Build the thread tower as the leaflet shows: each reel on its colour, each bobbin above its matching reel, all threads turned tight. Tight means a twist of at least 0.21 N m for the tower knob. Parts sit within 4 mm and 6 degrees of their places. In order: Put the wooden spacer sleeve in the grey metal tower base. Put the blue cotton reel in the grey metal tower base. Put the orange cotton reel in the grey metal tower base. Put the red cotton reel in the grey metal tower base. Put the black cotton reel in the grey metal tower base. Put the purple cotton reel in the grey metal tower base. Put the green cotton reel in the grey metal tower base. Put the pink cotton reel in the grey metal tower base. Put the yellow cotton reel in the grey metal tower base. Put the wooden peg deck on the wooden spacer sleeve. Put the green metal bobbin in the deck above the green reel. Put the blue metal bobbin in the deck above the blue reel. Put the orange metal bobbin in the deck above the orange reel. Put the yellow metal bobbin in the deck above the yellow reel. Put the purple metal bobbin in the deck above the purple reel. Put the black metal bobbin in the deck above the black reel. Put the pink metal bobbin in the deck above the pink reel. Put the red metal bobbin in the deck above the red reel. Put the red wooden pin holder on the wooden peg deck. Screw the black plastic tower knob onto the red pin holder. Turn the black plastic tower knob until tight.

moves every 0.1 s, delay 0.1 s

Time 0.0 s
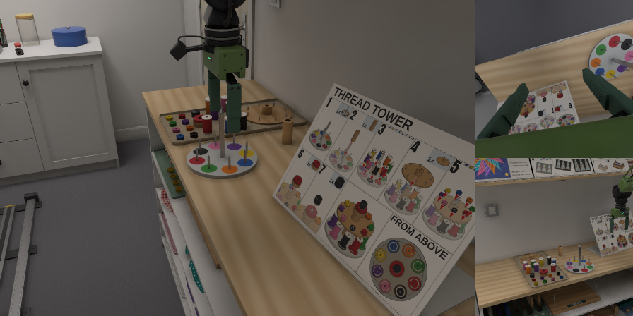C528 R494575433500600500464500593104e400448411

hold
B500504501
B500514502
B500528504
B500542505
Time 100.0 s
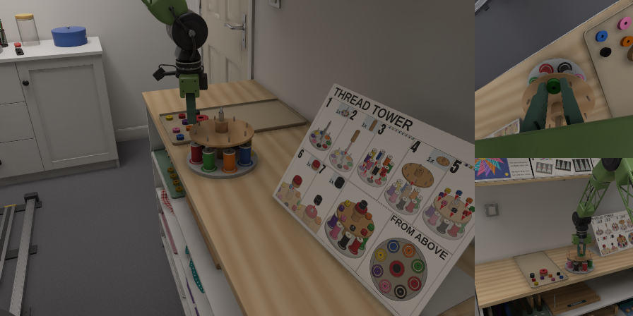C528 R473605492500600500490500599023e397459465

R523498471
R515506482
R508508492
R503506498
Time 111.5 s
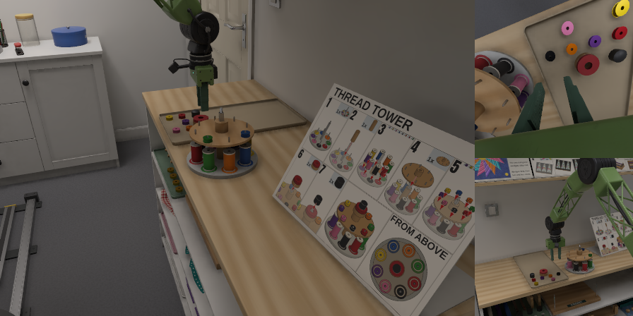C528 R470615540500600500468500595036e398472498

R477524517501497501500
R486523511
R493520505500499500500
R497514502
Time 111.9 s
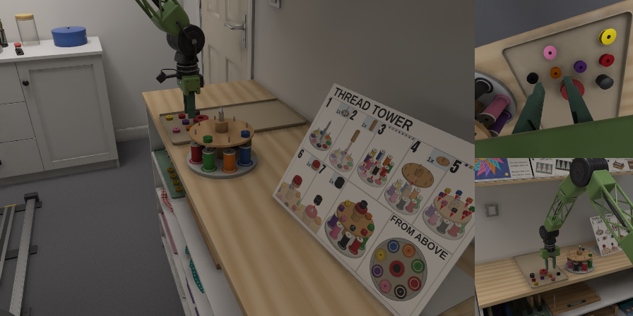C528 R461625546500600500465500593036e399475504

R500508501
hold
R500500500
hold
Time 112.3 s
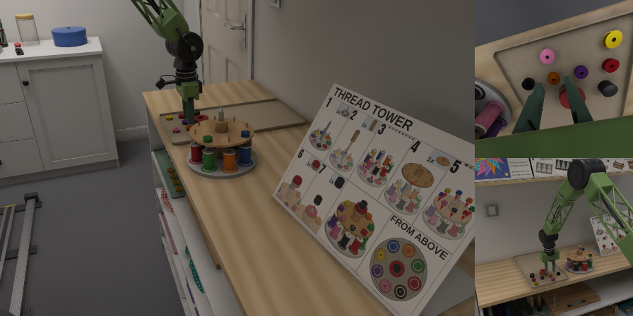C528 R461628547500600500464500593036e399476504

hold
R500504500
R500509500
R500514500
R500516500
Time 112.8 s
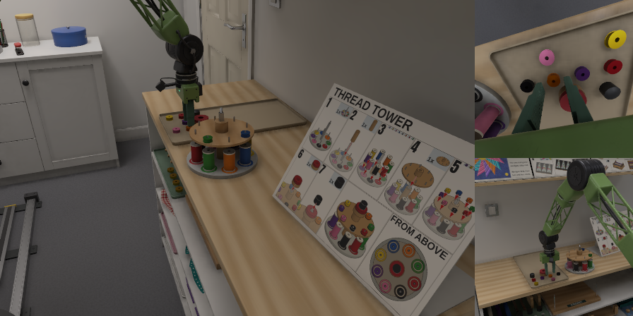C528 R461631547500600500464500593036e401478505

R500513500
R500509500
hold
hold
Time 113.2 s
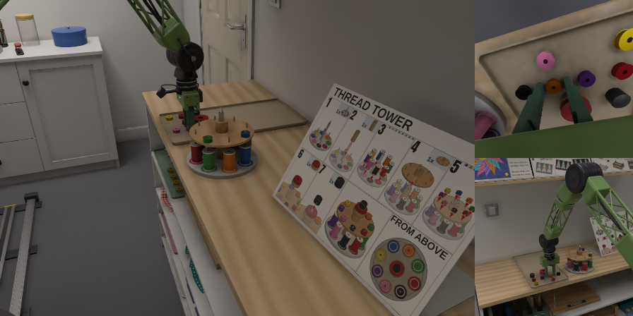C528 R461635547500600500464500593036e403481507

R500500500500501500464
hold
R500500500500500500500
hold
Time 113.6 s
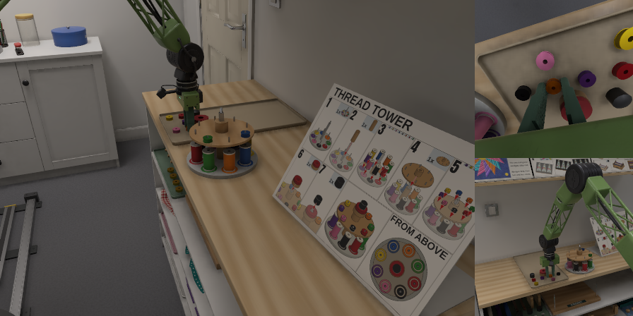C528 R461635547500600500465500594024e403481507

hold
hold
R500499500
R500493499
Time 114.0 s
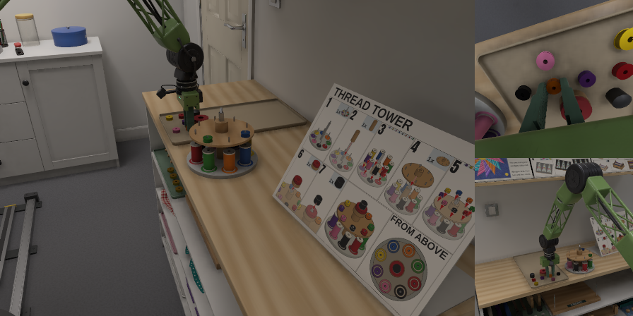C528 R461635547500600500465500594024e403481507

R500485498
R501475493
R503469487
R505467477
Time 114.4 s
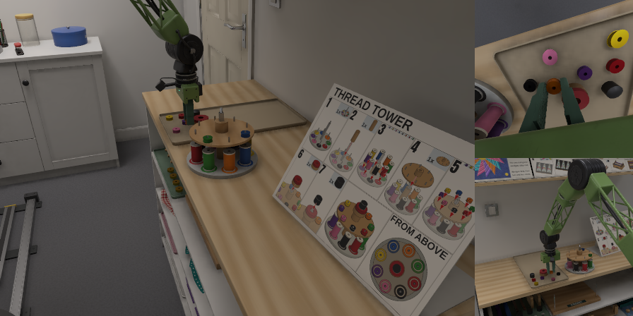C528 R462625544500600500465500594024e399474502

R507469469
R510472462
R511475458
R513479454
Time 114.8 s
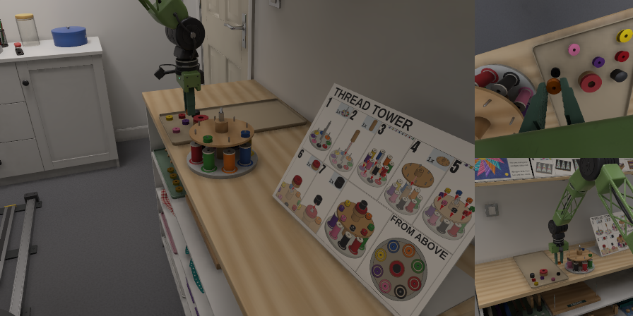C528 R466613528500600500464500593024e396466489

R515482452
R517484451
R519486452
R522487453
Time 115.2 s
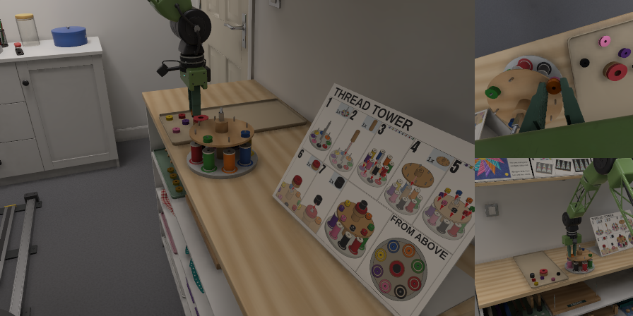C528 R473606507500600500465500593024e397461475

R525488454
R529491456
R532493459
R532498467
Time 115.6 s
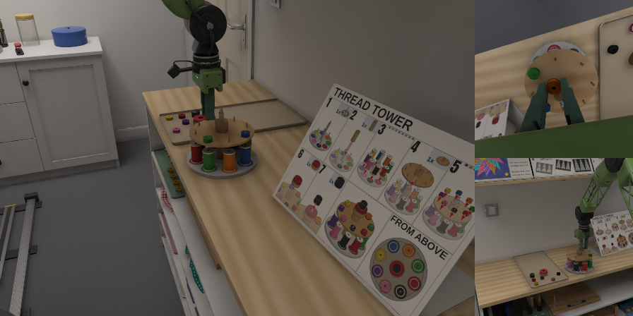C528 R485601487500600500465500594024e402462463

R530503476
R523510486
R513514493
R505511498
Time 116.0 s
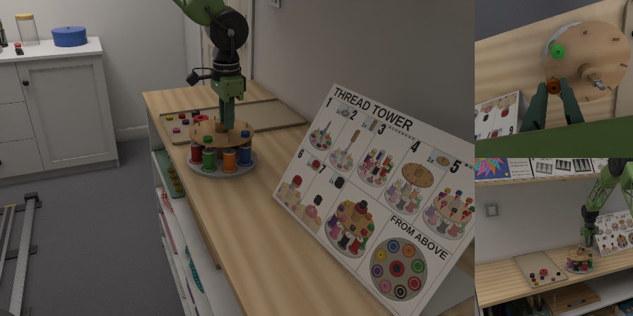C528 R495605480500600500464500593024e409467460

R502507499
hold
R500501500
hold
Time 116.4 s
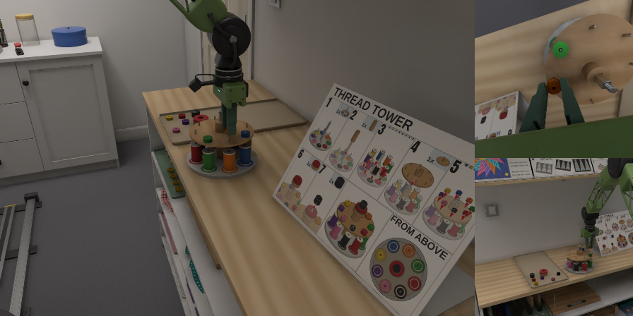C528 R495607480500600500465500594024e410468460

hold
hold
R499505500
R499509500
R499511500
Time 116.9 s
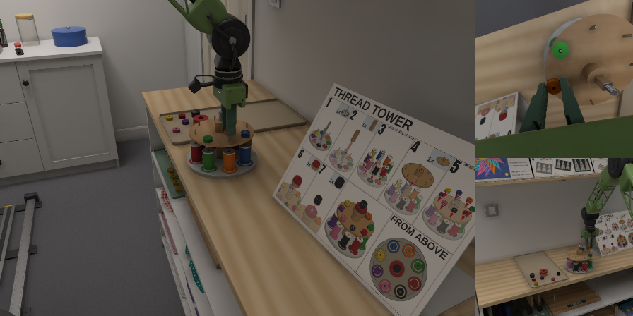C528 R495609480500600500465500594024e411469460

R500509500
R500509500
R500509500
R500505500
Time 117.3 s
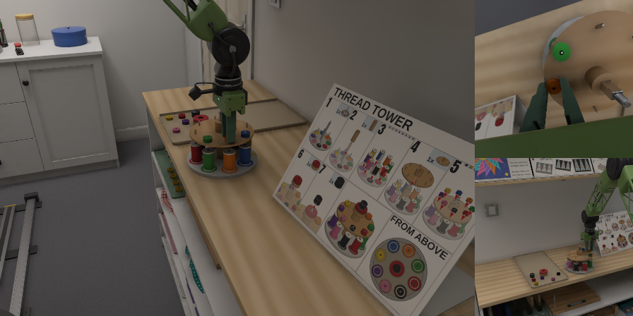C528 R495613480500600500465500594024e413471461

hold
R500500500
hold
R500500500500500500512
R500500500
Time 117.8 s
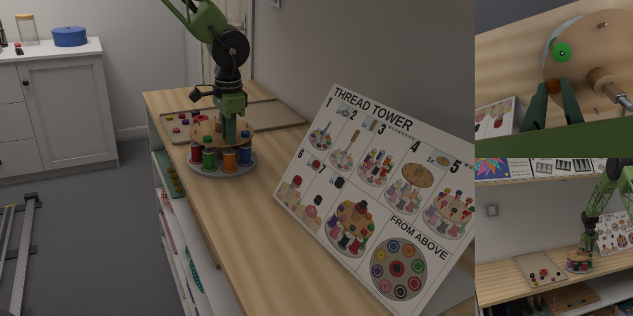C528 R495613480500600500465500594024e413471461

hold
hold
R500499500
R500493500
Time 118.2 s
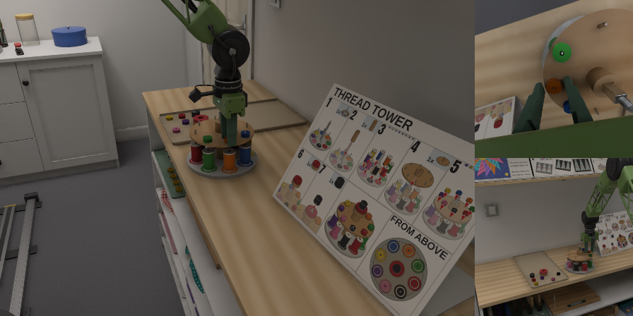C528 R495613480500600500465500594036e413471461

R499486500
R494481503
R487480506
R479483513
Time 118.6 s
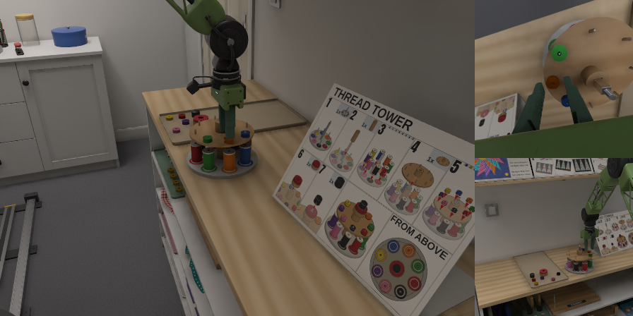C528 R492606481500600500465500594036e408466461

R473489520
R468497530
R465502536
R466506541
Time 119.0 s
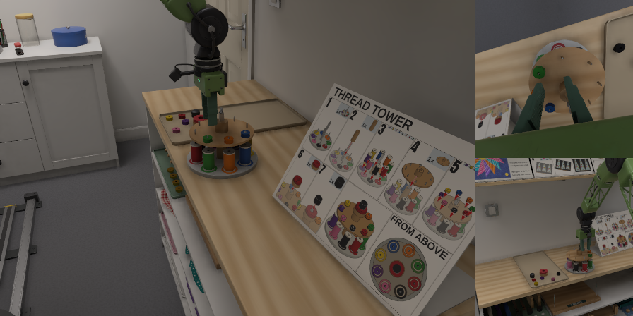C528 R479604493500600500465500594036e399461467

R468508542
R471511544
R473511545
R474512546
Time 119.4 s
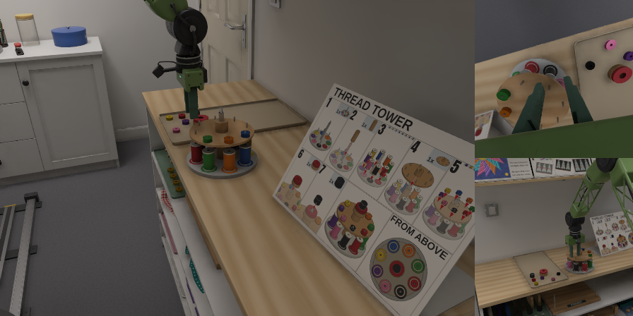C528 R466608512500600500465500594036e394460479

R476512546
R477512547
R477511547
R478512547
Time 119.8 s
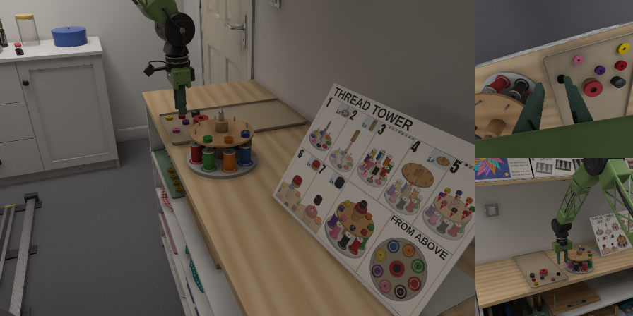C528 R456613533500600500465500594036e390463492

R479513548
R480514548
R481514547
R482517545
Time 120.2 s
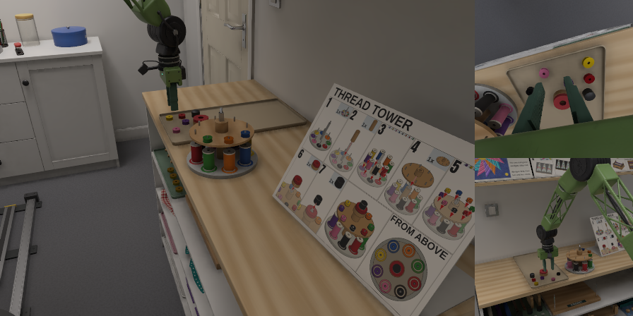C528 R447619554500600500465500594036e387468507

R484518542
R488518531
R493517518
R498512508
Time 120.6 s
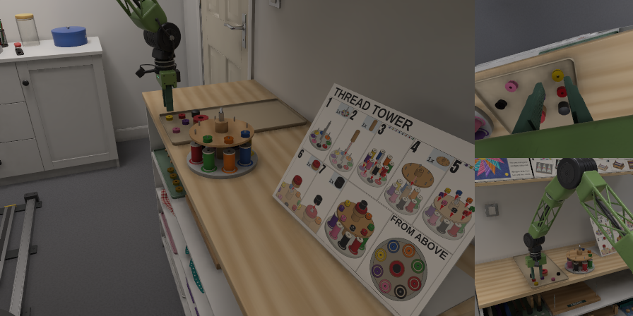C528 R441627567500600500465500594036e387475517

R499507502
hold
hold
hold
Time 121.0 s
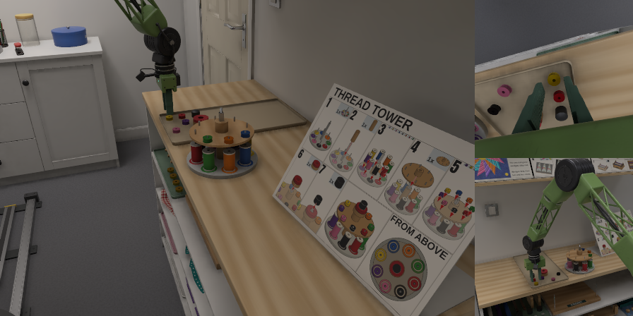C528 R441629568500600500465500594036e387476518

R500504500
R500509500
R500513501
R500513500
R500511500
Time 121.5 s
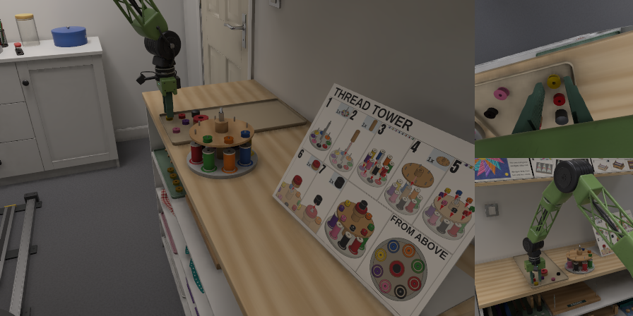C528 R441633568500600500465500594036e389479520

R500507500
R499504500
hold
R500500500
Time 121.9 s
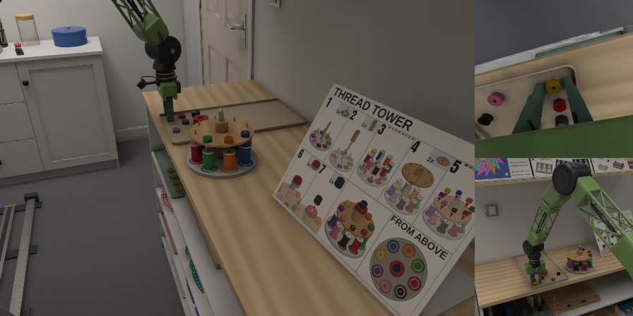C528 R441636568500600500465500594036e390480521

R500499500500500500464
hold
R500500500
hold
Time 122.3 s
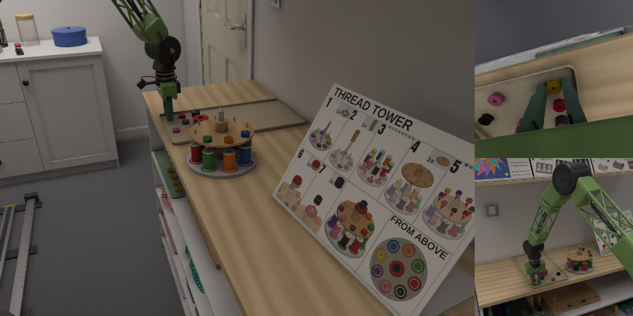C528 R441635568500600500465500594024e390480521

hold
hold
R501500500
R502495498
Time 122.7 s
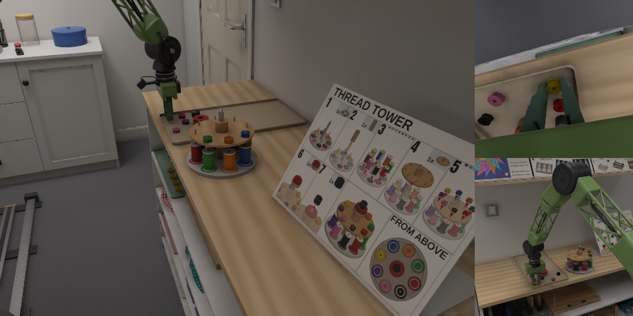C528 R441635568500600500465500594024e390480521

R505489495
R514484485
R525482476
R532480468
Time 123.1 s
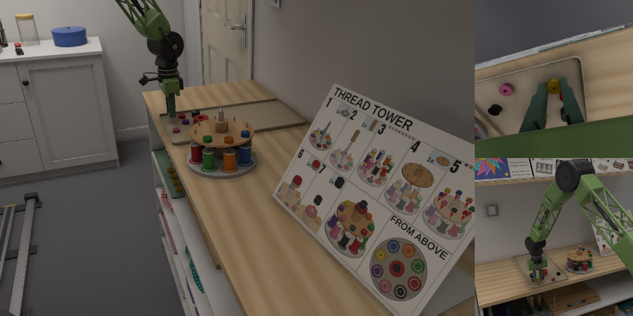C528 R447629562500600500465500593024e391476515

R535480466
R536482464
R537482464
R537481464
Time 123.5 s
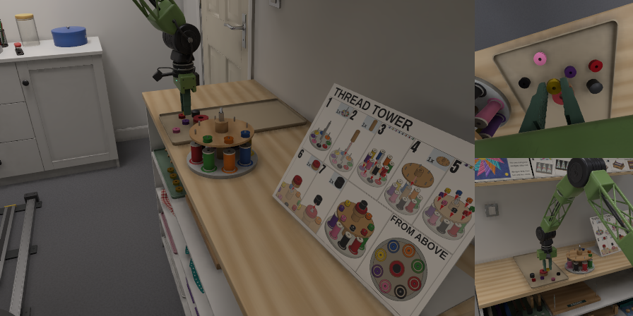C528 R463621547500600500465500594024e397473502

R537482463
R537483463
R536483463
R537483464
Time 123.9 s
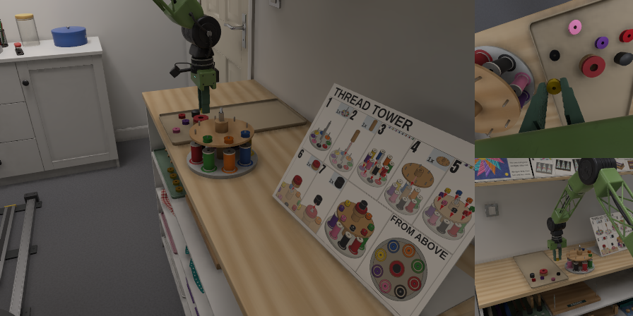C528 R479613530500600500465500593024e403472490

R537483464
R537484464
R537485463
R537488464
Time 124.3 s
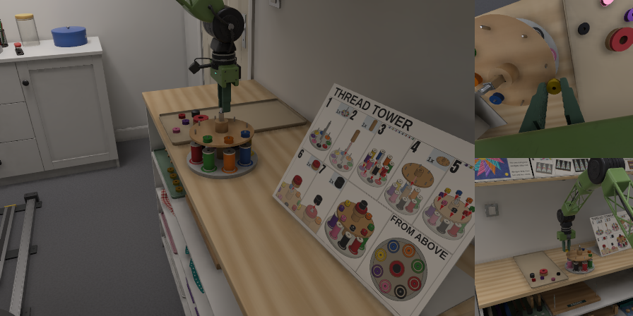C528 R495606514500600500464500593024e409473479

R534492467
R525500475
R516507484
R507507493
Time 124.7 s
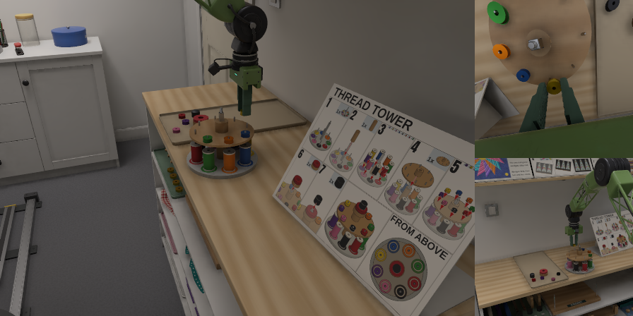C528 R506605503500600500464500593024e416477473

R502505498
R500503500
hold
hold
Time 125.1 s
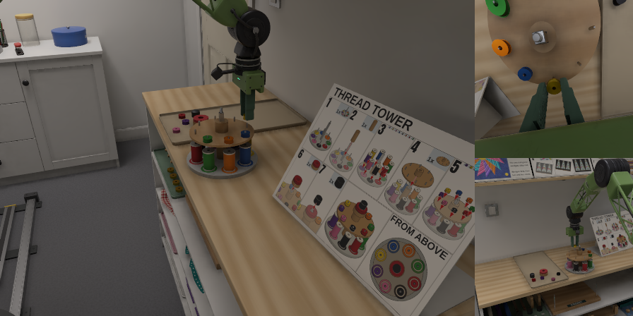C528 R507607503500600500465500594024e416478473

hold
R499505500
R499510500
R500511500
R500510500
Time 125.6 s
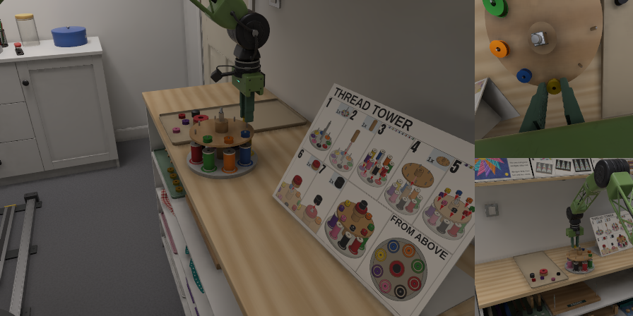C528 R507609503500600500465500594024e417479473

R500509500
R500508500
R500505500
hold
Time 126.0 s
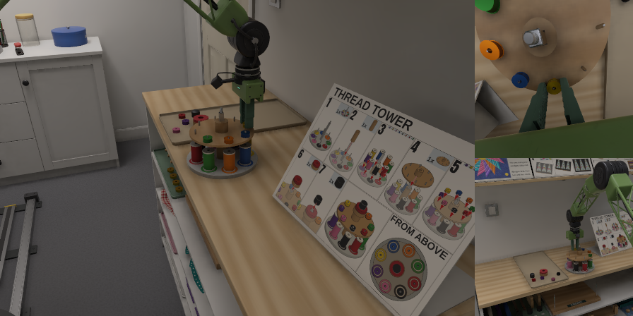C528 R507613503500600500465500594024e419481474

hold
R500500500500500500512
hold
hold
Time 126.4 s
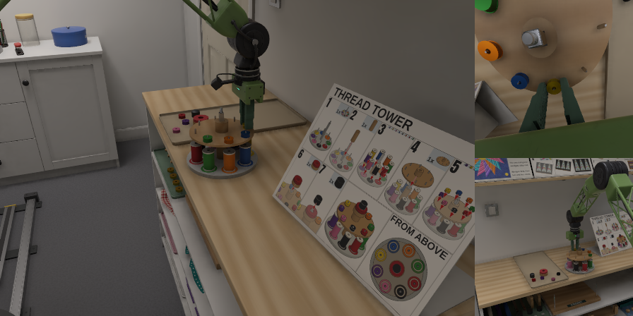C528 R507613503500600500465500594028e419481474

hold
R500498500
R500492500
R499485501
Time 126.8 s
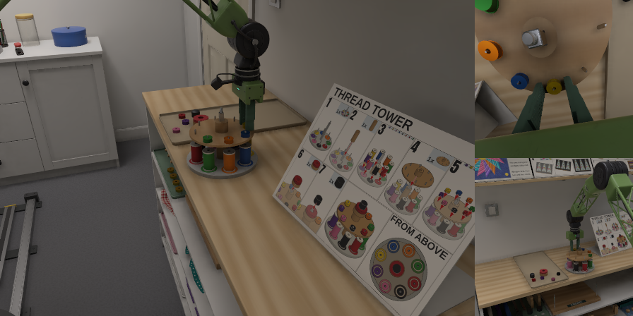C528 R507613503500600500465500594036e418480473

R494481507
R487481515
R478490525
R470500534
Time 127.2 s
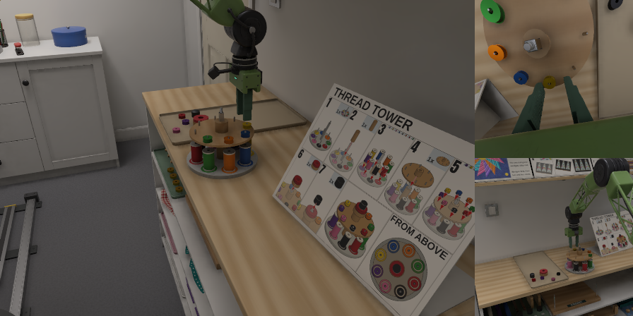C528 R503605507500600500465500594036e412475476

R465509539
R464512540
R464513540
R464514540
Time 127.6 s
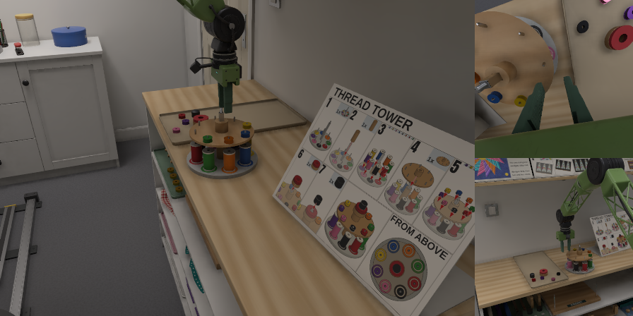C528 R488609524500600500465500594036e405473487

R464513539
R465513540
R464514540
R465514540
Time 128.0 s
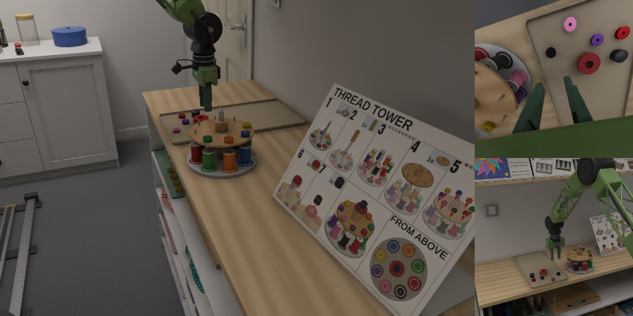C528 R472615541500600500465500594036e399473499

R466516538
R469519534
R478521524
R488520513
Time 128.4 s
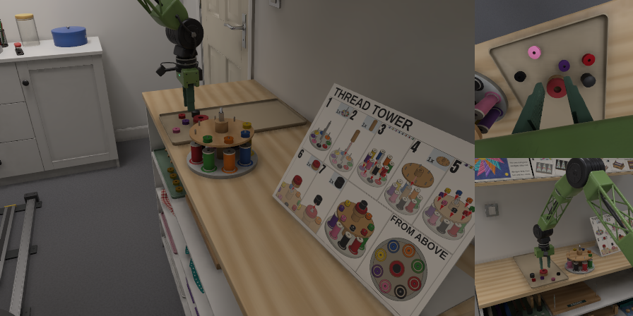C528 R458622557500600500465500594036e395476510

R496515505
R499508502
hold
hold
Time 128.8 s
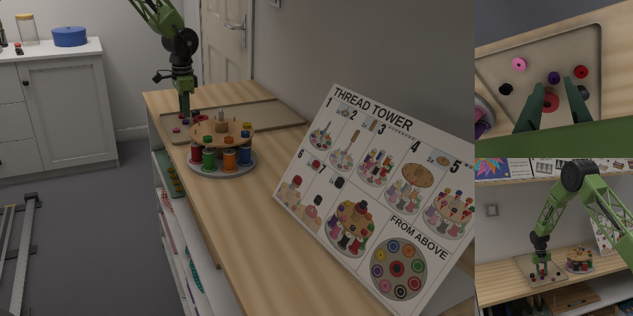C528 R456628559500600500465500594036e396478512

hold
R500505500
R500510501
R500514501
R500515500
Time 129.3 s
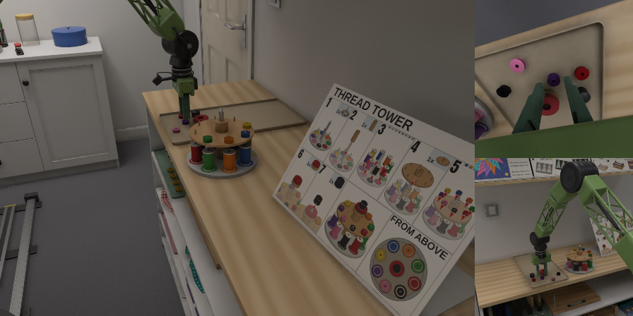C528 R456631559500600500465500594036e397480513

R500513500
R500508500
R500503500
hold
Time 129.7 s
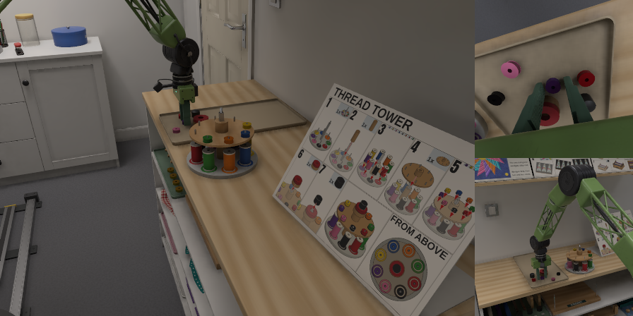C528 R456635559500600500465500594036e399482514

R500501500500500500464
hold
R500500500
hold
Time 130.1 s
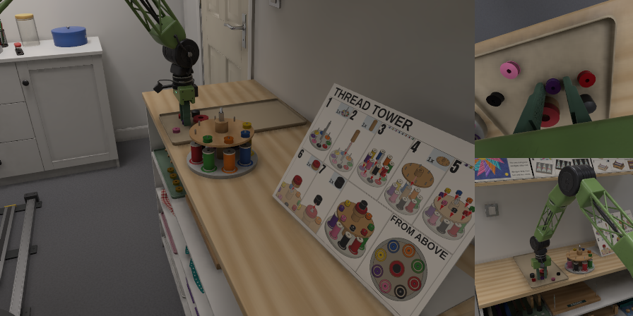C528 R456636560500600500465500594025e399483514

hold
hold
R500499500
R500493500
